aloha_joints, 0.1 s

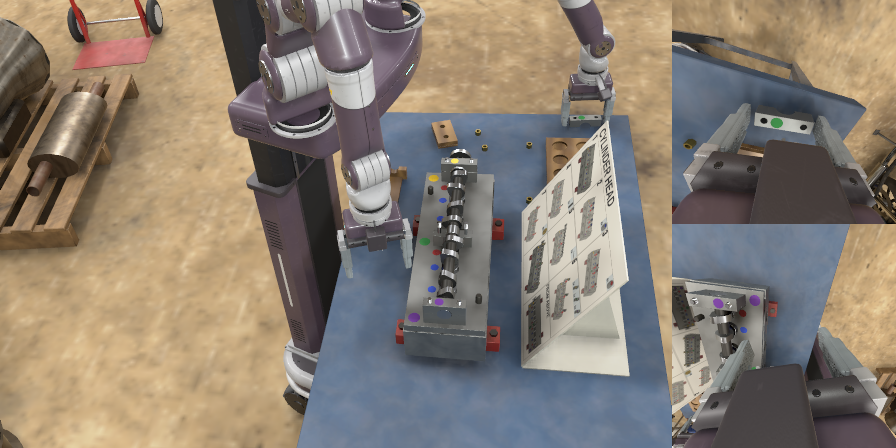R joints 33 18 36 120 1 6 18, 283 -333 231, 1 0 -100, -79 -61 0, 94. L joints 39 81 19 50 0 29 77, 424 484 19, -1 0 -100, 90 43 -1, 91. Torso joints 899. Base. Camera 768 -1077 1196, -43 58 -69, 86 50 -12
[0.681, 1.417, 0.338, 0.878, -0.006, 0.514, 1.338, 0.97, 0.580, 0.312, 0.620, 2.093, 0.022, 0.108, 0.315, 1.00, 0.899, 0.000, 0.000, 0.000]

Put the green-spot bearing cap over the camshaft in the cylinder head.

[0.682, 1.419, 0.337, 0.876, -0.006, 0.517, 1.337, 0.68, 0.580, 0.312, 0.620, 2.093, 0.021, 0.108, 0.317, 1.00, 0.899, 0.000, 0.000, 0.000]
